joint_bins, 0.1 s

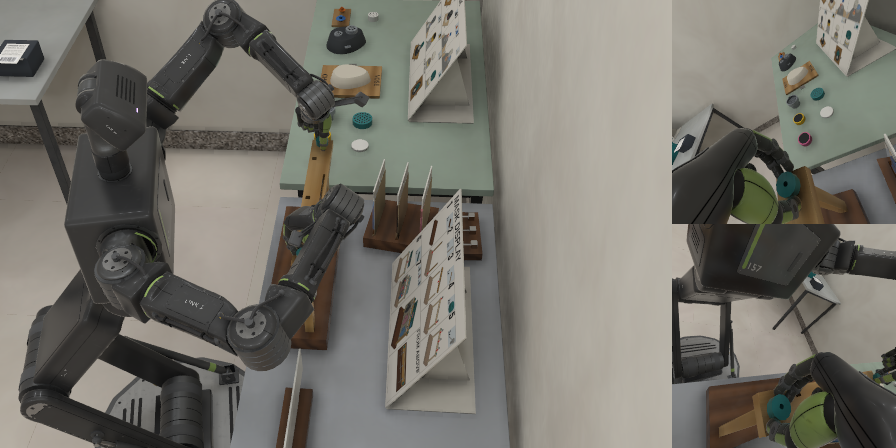R joints 98 44 -82 100 133 -88 -67, 381 -119 293, -1 1 -100, -60 80 1, 26, tips 15 26 125, 24 67 126, 6 67 126, -10 40 66, -22 39 59. L joints 129 30 -124 101 100 -106 147, 460 242 294, 1 0 -100, 0 -100 0, 28, tips 15 -25 124, 24 -68 125, 6 -67 125, -10 -40 66, -21 -39 60. Torso joints 391. Base. Camera 349 -1261 1508, 6 71 -71, 99 -12 -4

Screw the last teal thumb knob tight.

128 128 128 128 128 128 128 24 128 127 128 128 129 128 128 127 128 128 128 128 128 128 128 128 128 128 128 128 128 128 55 128 129 128 128 129 128 128 129 128 128 128 128 128 128 128 128 128 128 128
